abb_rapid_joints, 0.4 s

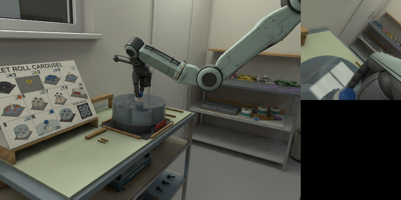R joints -18 37 77 -40 -110 77, 701 71 1055, -1 0 -100, 26 -96 0, 24, tips 19 26 149, 20 85 150, 8 54 77, -13 51 69. Torso joints 773. Base. Camera 23 988 1342, 53 -80 -27, -82 -56 5
MoveAbsJ [-17.9,36.5,77.1,-39.7,-110.4,77.0], vmax, fine, tool0;
g_MoveTo 24.5;
Set_thumb [19.1,25.9,148.7];
Set_index [20.3,85.4,150.1];
Set_middle [8.1,53.6,77.2];
Set_ring [-13.3,50.6,68.9];
Set_torso [772.8];
Set_base [0.0,0.0,0.0];

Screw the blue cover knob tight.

MoveAbsJ [-17.4,33.3,83.1,-38.2,-106.3,67.1], vmax, fine, tool0;
g_MoveTo 24.2;
Set_thumb [19.5,26.2,148.7];
Set_index [19.3,86.5,150.1];
Set_middle [8.1,53.0,87.4];
Set_ring [-13.3,48.5,78.9];
Set_base [-0.1,0.0,0.0];
